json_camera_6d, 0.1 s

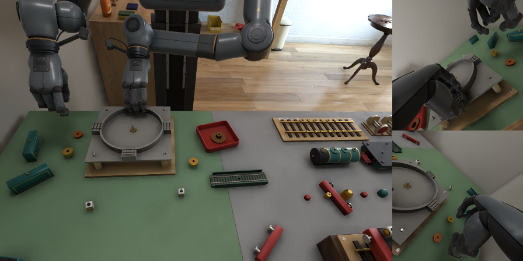R -345 -61 578, -9 70 71, 19 71 -68, 20, tips 17 22 107, 26 71 109, 6 44 75, -13 40 66. L -188 -76 668, -6 83 55, -10 -55 83, 20, tips 16 -25 123, 25 -62 125, 6 -61 125, -14 -67 122. Base. Camera 510, 9 -70 -71
{"right": {"position": [-0.345, -0.061, 0.578], "rotation": [0.978, -0.075, 0.197, 0.191, 0.712, -0.676], "gripper": 0.020, "thumb": [0.017, 0.022, 0.107], "index": [0.026, 0.071, 0.109], "middle": [0.006, 0.044, 0.075], "ring": [-0.013, 0.040, 0.066]}, "left": {"position": [-0.188, -0.076, 0.668], "rotation": [-0.993, 0.009, -0.120, -0.105, -0.553, 0.827], "gripper": 0.020, "thumb": [0.016, -0.025, 0.123], "index": [0.025, -0.062, 0.125], "middle": [0.006, -0.061, 0.125], "ring": [-0.014, -0.067, 0.122]}, "base": [0.000, 0.000, 0.000]}

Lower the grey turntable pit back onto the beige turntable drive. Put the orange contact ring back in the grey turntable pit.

{"right": {"position": [-0.345, -0.061, 0.578], "rotation": [0.978, -0.075, 0.197, 0.191, 0.712, -0.676], "gripper": 0.019, "thumb": [0.017, 0.022, 0.107], "index": [0.026, 0.071, 0.109], "middle": [0.006, 0.044, 0.075], "ring": [-0.013, 0.040, 0.066]}, "left": {"position": [-0.188, -0.075, 0.668], "rotation": [-0.993, 0.009, -0.119, -0.105, -0.549, 0.830], "gripper": 0.022, "thumb": [0.016, -0.024, 0.123], "index": [0.025, -0.063, 0.125], "middle": [0.006, -0.062, 0.124], "ring": [-0.014, -0.068, 0.121]}, "base": [0.000, 0.000, 0.000]}
